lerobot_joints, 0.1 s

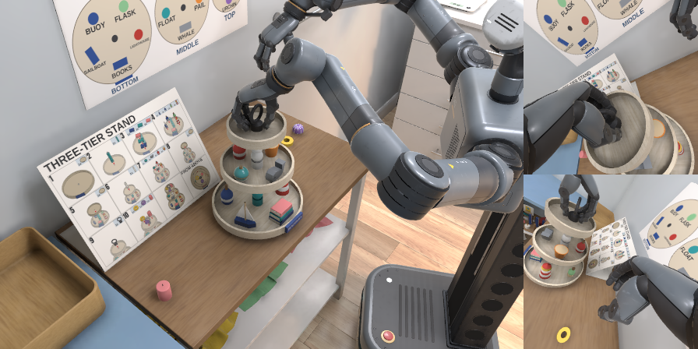R joints 102 75 -74 105 105 -64 15, 600 -129 304, 0 0 -100, 77 64 0, 42, tips 17 18 124, 26 76 125, 6 76 125, -13 40 67. L joints 104 73 -78 112 85 -72 58, 600 120 294, 0 0 -100, -99 14 0, 27, tips 17 -24 123, 25 -66 125, 6 -68 124, -14 -63 121. Torso joints 542. Base. Camera 393 1018 970, 16 -72 -68, -98 -21 0
{"right_j1.pos": 101.6, "right_j2.pos": 75.2, "right_j3.pos": -73.8, "right_j4.pos": 104.7, "right_j5.pos": 105.2, "right_j6.pos": -63.9, "right_j7.pos": 14.8, "right_grip.pos": 43, "right_thumb_x.pos": 16.9, "right_thumb_y.pos": 17.8, "right_thumb_z.pos": 123.9, "right_index_x.pos": 26.2, "right_index_y.pos": 76.0, "right_index_z.pos": 124.6, "right_middle_x.pos": 5.6, "right_middle_y.pos": 75.9, "right_middle_z.pos": 124.9, "right_ring_x.pos": -13.1, "right_ring_y.pos": 40.1, "right_ring_z.pos": 66.7, "left_j1.pos": 104.0, "left_j2.pos": 72.8, "left_j3.pos": -77.9, "left_j4.pos": 112.4, "left_j5.pos": 84.8, "left_j6.pos": -72.1, "left_j7.pos": 57.8, "left_grip.pos": 28, "left_thumb_x.pos": 16.9, "left_thumb_y.pos": -24.0, "left_thumb_z.pos": 123.5, "left_index_x.pos": 25.3, "left_index_y.pos": -66.3, "left_index_z.pos": 124.5, "left_middle_x.pos": 5.6, "left_middle_y.pos": -68.3, "left_middle_z.pos": 124.4, "left_ring_x.pos": -14.0, "left_ring_y.pos": -62.6, "left_ring_z.pos": 120.7, "t1.pos": 542.1, "forward.pos": 0.0, "left.pos": 0.0, "turn_left.pos": 0.0}

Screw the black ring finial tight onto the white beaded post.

{"right_j1.pos": 101.5, "right_j2.pos": 75.1, "right_j3.pos": -73.8, "right_j4.pos": 104.6, "right_j5.pos": 105.2, "right_j6.pos": -63.9, "right_j7.pos": 14.8, "right_grip.pos": 44, "right_thumb_x.pos": 17.0, "right_thumb_y.pos": 17.5, "right_thumb_z.pos": 123.9, "right_index_x.pos": 26.2, "right_index_y.pos": 76.0, "right_index_z.pos": 124.5, "right_middle_x.pos": 5.6, "right_middle_y.pos": 76.6, "right_middle_z.pos": 124.8, "right_ring_x.pos": -13.1, "right_ring_y.pos": 40.1, "right_ring_z.pos": 66.8, "left_j1.pos": 100.4, "left_j2.pos": 74.7, "left_j3.pos": -74.0, "left_j4.pos": 109.5, "left_j5.pos": 94.5, "left_j6.pos": -65.2, "left_j7.pos": 33.6, "left_grip.pos": 8, "left_thumb_x.pos": 18.0, "left_thumb_y.pos": -38.7, "left_thumb_z.pos": 119.9, "left_index_x.pos": 24.7, "left_index_y.pos": -60.0, "left_index_z.pos": 122.5, "left_middle_x.pos": 5.6, "left_middle_y.pos": -63.5, "left_middle_z.pos": 123.3, "left_ring_x.pos": -14.4, "left_ring_y.pos": -63.1, "left_ring_z.pos": 120.7, "t1.pos": 542.5, "forward.pos": 0.1, "left.pos": 0.0, "turn_left.pos": 0.0}
